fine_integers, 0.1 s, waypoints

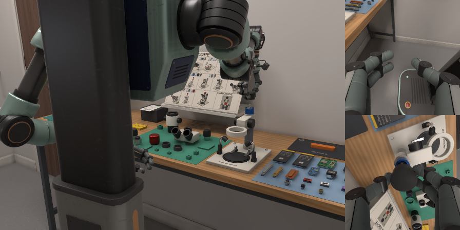R 656 -140 248, -3 -1 -100, -92 38 2, 30, tips 0 -24 145, 12 24 146, -12 24 146. L 217 93 66, 0 -88 -47, -100 0 0, 30, tips 0 24 145, 12 -23 146, -12 -23 146. Base. Camera -623 -497 532, 84 47 -27, 48 -87 -3
65618,-13968,24817,17324,-25822,-130,3035,0,-2361,14511,1151,2407,14613,-1151,2361,14627,21669,9267,6630,15603,-15585,9401,2969,0,2393,14523,1152,-2286,14647,-1151,-2286,14647,0,0,0

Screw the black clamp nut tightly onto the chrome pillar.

65624,-13938,24598,17302,-25831,-125,1636,0,-931,14077,1152,1134,14228,-1152,1117,14259,21687,9215,6636,15659,-15613,9385,2870,0,2371,14509,1151,-2259,14655,-1151,-2259,14655,1,0,-1
